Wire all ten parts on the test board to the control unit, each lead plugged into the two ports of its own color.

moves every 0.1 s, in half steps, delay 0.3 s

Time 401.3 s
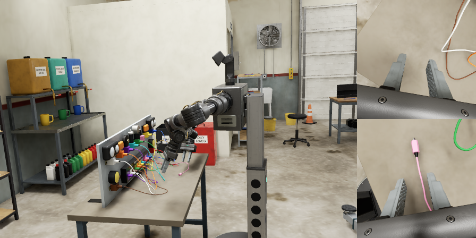C510 R501678799474582449411500546033e532595891 L469649672459591491480500598033e514563623

hold
hold
hold
R500500500
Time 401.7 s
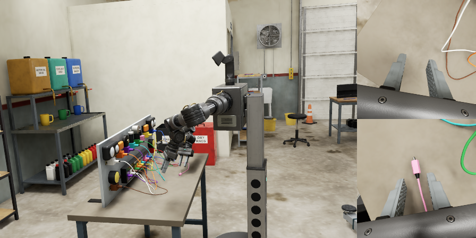C510 R496683790471580448413500549033e529601883 L469649672459591491480500598033e514563623

hold
hold
R500500500
hold
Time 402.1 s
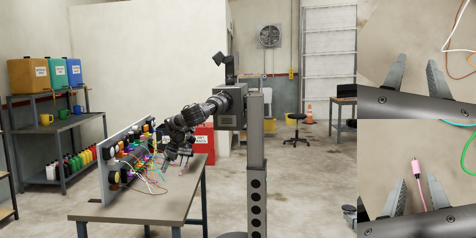C510 R495683790470580448413500549033e529601883 L469649672459591491480500598033e514563623

hold
R494520487500500500493
R488540474e492524467
R485552467e491532457
R486548469e493532458
R488538474e496526468
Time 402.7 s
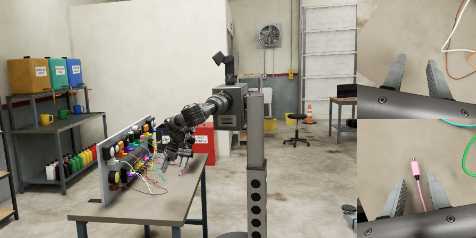C510 R495684790470580448413500549033e529602882 L469649672458591491480500598033e514563623

R493526483e497518478
R496512493498500501500e499508490
R499506498498500501481
R500500500500500500500
